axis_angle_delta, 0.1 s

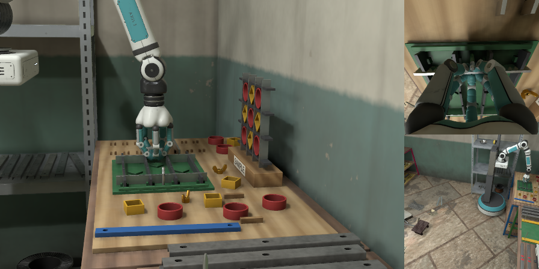R 516 -72 43, 1 1 -100, 58 -82 0, 5, tips 0 -13 145, 12 -5 145, 6 10 145, -3 5 141, -11 -2 145. Base. Camera 400 -1490 414, 17 96 -21, 98 -17 1

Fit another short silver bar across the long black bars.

position: 0.0 0.0 -0.1; rotation: 0.33 -0.93 -0.19 0.3; gripper: 0.0; thumb: 0.0 0.1 0.0; index: -0.1 0.0 0.0; middle: -0.1 0.0 0.0; ring: 0.0 -0.1 0.0; little: 0.1 0.0 0.0
base: 0.0 0.0 0.0
